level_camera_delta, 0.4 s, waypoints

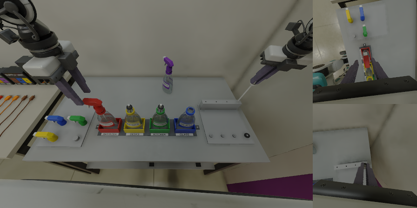R 460 351 412, 7 96 27, 97 1 -26, 9. L -269 309 280, 0 100 1, 3 -1 100, 50. Base. Head 3 52. Camera 1323, 0 79 62, 100 0 0

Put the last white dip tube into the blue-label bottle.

R450435479500493500498 L421527480500498500500 B500500500 E499500
